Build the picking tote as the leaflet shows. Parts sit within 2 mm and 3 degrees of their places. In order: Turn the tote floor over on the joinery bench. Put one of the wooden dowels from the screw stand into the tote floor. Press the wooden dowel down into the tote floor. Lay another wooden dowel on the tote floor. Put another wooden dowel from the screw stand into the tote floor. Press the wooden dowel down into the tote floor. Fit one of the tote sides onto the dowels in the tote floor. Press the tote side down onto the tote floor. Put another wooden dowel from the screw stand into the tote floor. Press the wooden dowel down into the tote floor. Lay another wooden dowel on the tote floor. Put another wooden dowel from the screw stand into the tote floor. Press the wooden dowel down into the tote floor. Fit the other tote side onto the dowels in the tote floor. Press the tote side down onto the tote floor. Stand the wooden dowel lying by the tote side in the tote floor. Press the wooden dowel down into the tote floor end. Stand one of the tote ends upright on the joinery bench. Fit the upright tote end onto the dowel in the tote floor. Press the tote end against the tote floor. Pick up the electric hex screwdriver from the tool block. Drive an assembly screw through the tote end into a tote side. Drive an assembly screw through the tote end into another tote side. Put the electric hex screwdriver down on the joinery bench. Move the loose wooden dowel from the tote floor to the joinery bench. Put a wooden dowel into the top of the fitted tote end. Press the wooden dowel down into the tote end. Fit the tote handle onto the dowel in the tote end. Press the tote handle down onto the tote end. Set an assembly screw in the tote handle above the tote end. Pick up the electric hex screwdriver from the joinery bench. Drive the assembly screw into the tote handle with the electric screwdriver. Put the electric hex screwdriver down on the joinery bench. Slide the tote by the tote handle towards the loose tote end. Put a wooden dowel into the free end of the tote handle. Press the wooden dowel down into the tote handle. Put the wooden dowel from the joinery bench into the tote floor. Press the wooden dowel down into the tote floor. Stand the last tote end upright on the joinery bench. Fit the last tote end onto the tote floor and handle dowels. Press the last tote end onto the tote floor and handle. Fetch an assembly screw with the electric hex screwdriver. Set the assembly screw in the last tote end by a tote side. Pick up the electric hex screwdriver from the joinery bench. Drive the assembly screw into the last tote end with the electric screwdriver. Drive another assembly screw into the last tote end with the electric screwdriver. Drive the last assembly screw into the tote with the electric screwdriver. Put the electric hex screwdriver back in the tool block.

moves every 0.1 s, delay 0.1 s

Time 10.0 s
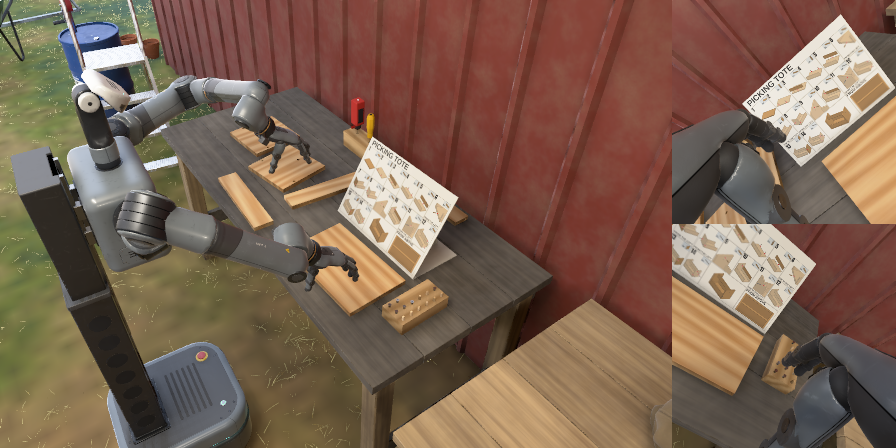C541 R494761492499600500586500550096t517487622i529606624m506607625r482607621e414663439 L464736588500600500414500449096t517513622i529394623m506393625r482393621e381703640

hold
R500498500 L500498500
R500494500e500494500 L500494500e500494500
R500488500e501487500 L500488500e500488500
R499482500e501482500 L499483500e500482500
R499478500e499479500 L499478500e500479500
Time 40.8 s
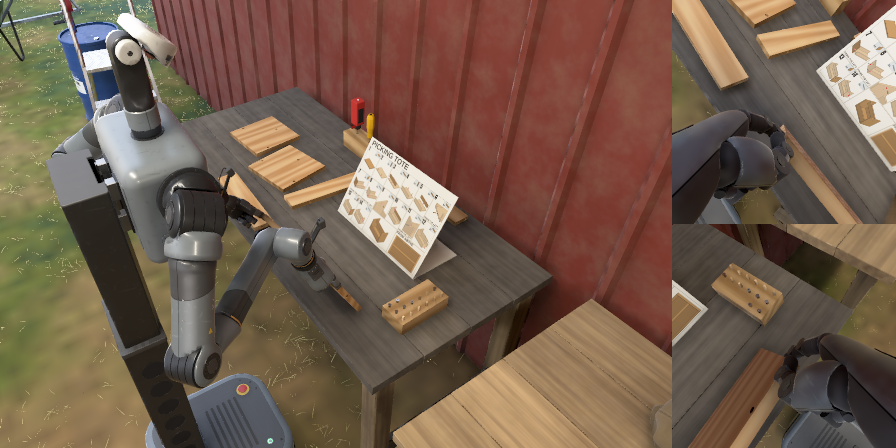C541 R486767505483569570564562454000t535578594i530612620m506540565r487538559e429730408 L442769557577549459499437422000t535423594i529391621m506459565r487463560e319709560

hold
R494501510i497466506
hold
Rt500500501
hold
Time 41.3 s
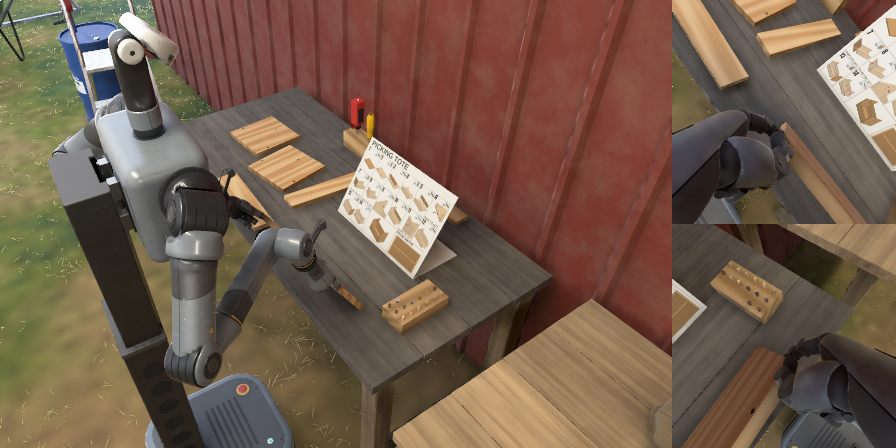C541 R486768505482569570563563454000t535577594i530612620m506540565r487538559e429730408 L443769557577549459499437423000t535423594i530390621m506459565r487463560e319709560

hold
R488505506503496504500 L501503488495504499500
R483509502502496506500i497465506 L496507485495504500500
R484513503501497506500t501499502 L497510486494504501500
R490514507501497506500t501500501 L503512489494504501500
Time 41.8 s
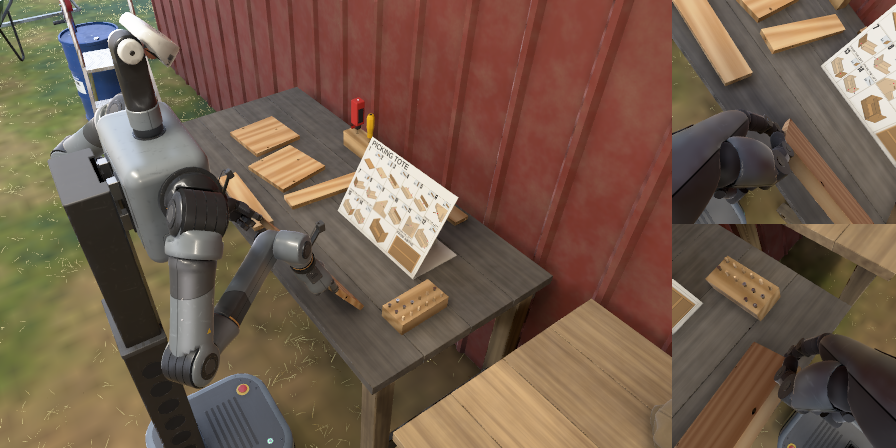C541 R484770503480569569562564454000t535577594i530612620m506540565r487538559e428729407 L440771556576549458500435424000t535423594i530390621m506459565r487463560e318708559

R498517513501497507500 L512515495494504501500
R504520518500497508500t500500499 L519518500493504502500i498525505e520514524
R510524522500497508500 L524522504492504503500e526517529
R513526524500497508500i497465505 L527523506493504502500e529517528
R513527524500497508500 L528525507493504502500
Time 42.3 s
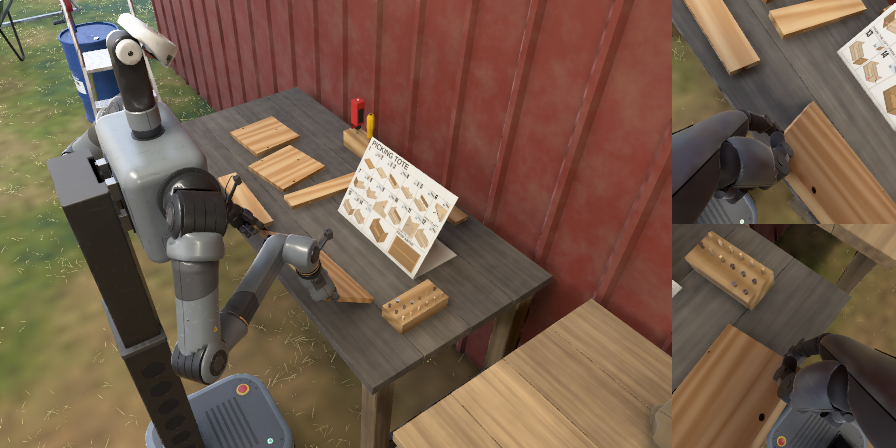C541 R487780505475572565556566450000t536577595i530611620m506540565r487538559e433733412 L443781558572553455506431428000t535422594i530389620m506459565r487463560e325713566

R513528524500497508500 L527526506493504502500
R512528523500497507500e525507524 L526525505493504502500
R511528522501498507500e523505522 L525525504493503502500i497527505
R509526522501498506500 L524524502493503502500
R507524521501498506500 L522522501494503501500
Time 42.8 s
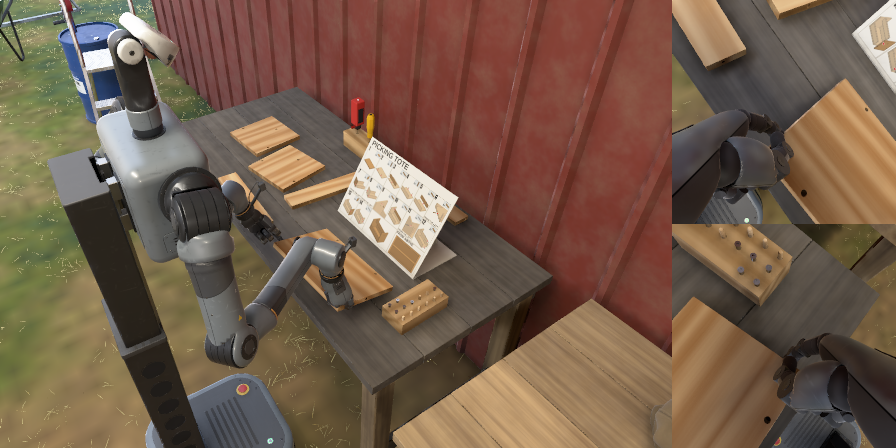C541 R497796513467573560549568445000t536577594i529609621m506540565r487538559e446737425 L453796566567556451512426433000t535422594i530389620m506459565r487463560e340721575

R501520516501498505500i497467505 L516518497494504500500i497527505
R495515513502498505500 L510514493495504499500
R487507518i497468505 L502506498496503498500
R480501525 L496500505496503497500i497527505e499491513
R473500532504499502500 L491499513i497527505e496485518
